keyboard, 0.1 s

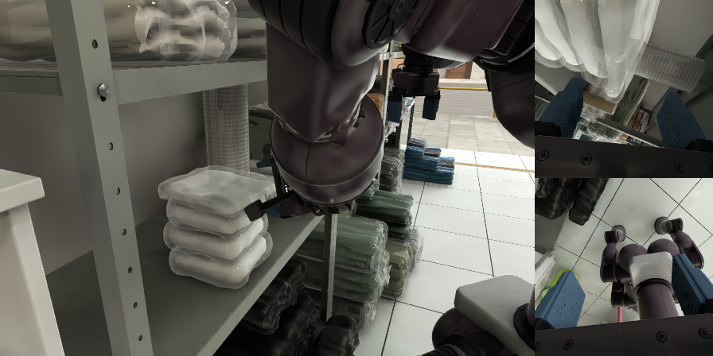R 358 159 910, 0 100 0, 95 0 32, 94. L 8 247 651, -52 32 79, -18 -95 26, 80. Camera 474, 0 33 94, 100 1 0

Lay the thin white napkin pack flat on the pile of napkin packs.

L> d6 f3 s7 i2 e1 j1
